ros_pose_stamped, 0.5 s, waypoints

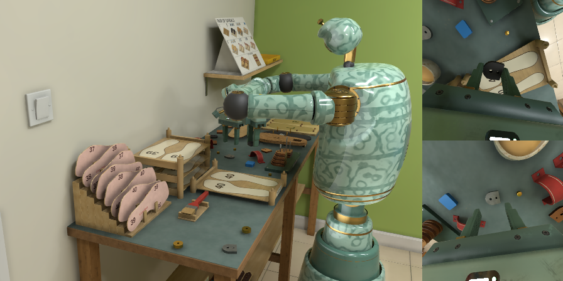R 542 -111 80, -1 0 -100, 95 -32 -1, 51. L 391 54 143, 0 0 -100, -72 70 0, 38. Base. Camera -67 1599 645, 36 -88 -30, -92 -39 2
right_pose: {position: {x: 0.5418, y: -0.1114, z: 0.0799}, orientation: {x: -0.814, y: -0.581, z: 0.006, w: 0.004}}
right_gripper: {position: 0.0510}
left_pose: {position: {x: 0.3912, y: 0.0544, z: 0.1425}, orientation: {x: -0.389, y: 0.921, z: 0.000, w: 0.002}}
left_gripper: {position: 0.0380}
base: {forward: 0.0000, left: 0.0000, turn_left: 0.000}

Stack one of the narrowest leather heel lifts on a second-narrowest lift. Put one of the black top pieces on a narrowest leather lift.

right_pose: {position: {x: 0.5416, y: -0.1113, z: 0.0799}, orientation: {x: -0.815, y: -0.580, z: 0.003, w: 0.001}}
left_pose: {position: {x: 0.3331, y: -0.0640, z: 0.1442}, orientation: {x: -0.630, y: 0.776, z: -0.003, w: -0.002}}
left_gripper: {position: 0.0286}
base: {forward: 0.0000, left: -0.0001, turn_left: 0.000}
